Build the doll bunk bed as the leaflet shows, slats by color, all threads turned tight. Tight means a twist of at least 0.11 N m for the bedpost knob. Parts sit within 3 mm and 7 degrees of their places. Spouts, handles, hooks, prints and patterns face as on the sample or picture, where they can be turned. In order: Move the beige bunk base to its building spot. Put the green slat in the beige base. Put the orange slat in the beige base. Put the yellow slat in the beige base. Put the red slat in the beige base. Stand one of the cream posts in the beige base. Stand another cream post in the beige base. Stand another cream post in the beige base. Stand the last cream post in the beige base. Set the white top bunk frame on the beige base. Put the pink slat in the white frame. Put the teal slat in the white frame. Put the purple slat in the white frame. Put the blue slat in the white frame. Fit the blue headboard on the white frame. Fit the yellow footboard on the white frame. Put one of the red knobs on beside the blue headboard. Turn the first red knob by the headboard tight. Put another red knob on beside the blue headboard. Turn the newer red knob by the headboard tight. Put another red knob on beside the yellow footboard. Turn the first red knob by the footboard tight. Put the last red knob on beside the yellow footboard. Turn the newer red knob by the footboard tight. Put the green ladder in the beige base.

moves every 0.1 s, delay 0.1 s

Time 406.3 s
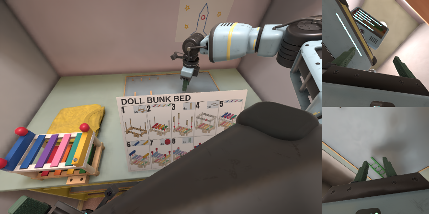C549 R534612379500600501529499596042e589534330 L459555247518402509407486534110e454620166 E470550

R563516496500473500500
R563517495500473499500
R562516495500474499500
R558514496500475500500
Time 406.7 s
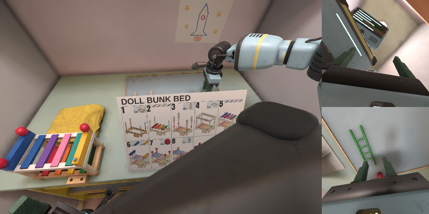C549 R561619377500600501489499599042e606539320 L459556248518402509407486534110e454620166 E470550

R547511497500480500500
R533508498500486499500
R516504499500493499500
R504501500500498500500
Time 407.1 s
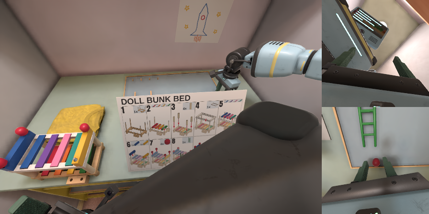C549 R576622376501600501468499595042e613541314 L459556248518402509407486534110e454620166 E470550

hold
hold
hold
R505506502500499500500
R510512503
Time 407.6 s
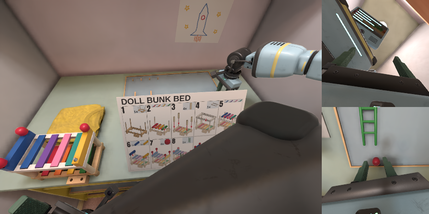C549 R577623377500600501467499594042e613541314 L459556248518402509407486534110e455620166 E470550

R509516503
R505517502
R502516501499500500500
R501513500
